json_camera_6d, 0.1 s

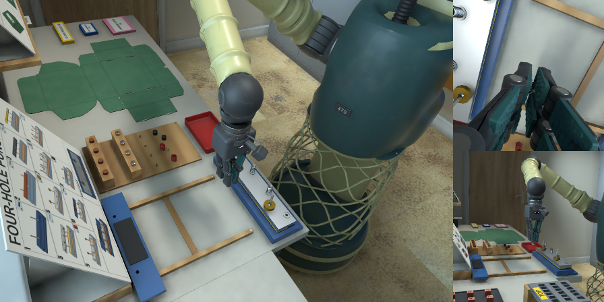R 2 56 829, -11 70 70, -83 32 -45, 6. Base. Camera 756, 11 -70 -70
{"arm": {"position": [0.002, 0.056, 0.829], "rotation": [0.546, 0.633, -0.548, -0.830, 0.323, -0.454], "gripper": 0.006}, "base": [0.000, 0.000, 0.000]}

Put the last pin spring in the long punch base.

{"arm": {"position": [0.051, 0.065, 0.819], "rotation": [0.555, 0.627, -0.547, -0.825, 0.332, -0.457], "gripper": 0.000}, "base": [0.000, 0.000, 0.000]}
